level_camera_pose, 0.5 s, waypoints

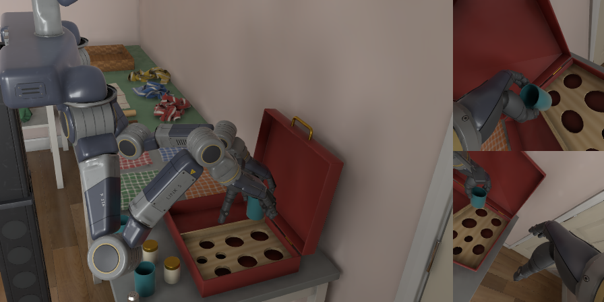R 79 647 902, 0 100 0, 92 0 39, 96, tips 15 -12 123, 21 106 124, 4 106 125, -13 107 122, -28 104 102. L 136 784 1188, -1 100 0, -98 -1 -21, 51, tips 15 -14 125, 23 -82 125, 6 -79 125, -10 -43 56, -22 -42 51. Base. Camera 952, 3 47 88, 100 -5 0
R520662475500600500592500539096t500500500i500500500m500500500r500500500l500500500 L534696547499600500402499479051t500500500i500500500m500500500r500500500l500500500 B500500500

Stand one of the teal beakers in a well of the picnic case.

L539706544500600500402500480036t500488499i499506500m500507499l501501501
